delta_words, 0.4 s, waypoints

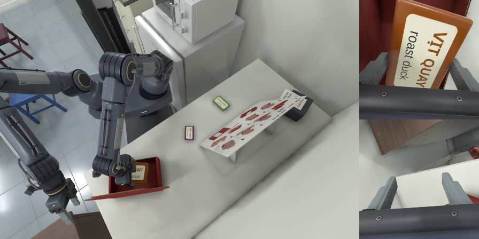R -456 749 -39, 12 78 -61, -23 62 75, 70. L -258 814 114, 10 100 1, -14 0 99, 94. Base. Camera 920, -6 91 41, 100 6 0

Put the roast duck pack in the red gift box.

R right 0 tipaway 0 L right 2 down 63 near 10 close 10 B500500500
